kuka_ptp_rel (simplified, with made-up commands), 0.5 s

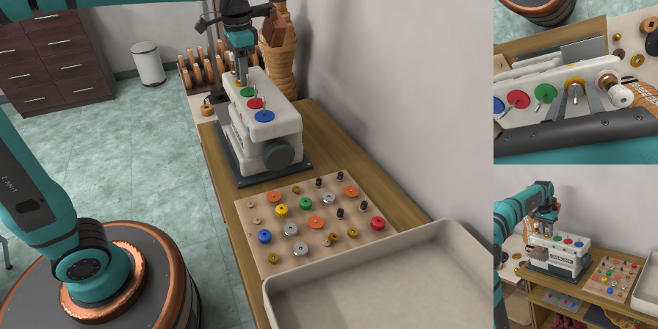R joints -1 -4 102 0 82 14, 620 12 189, 0 0 -100, 22 98 0, 34. Camera 300 -634 530, 32 67 -67, 87 -49 -8

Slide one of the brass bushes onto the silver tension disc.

PTP_REL {A1 2.33, A2 -0.17, A3 -5.83, A4 0.00, A5 5.99, A6 -2.59}
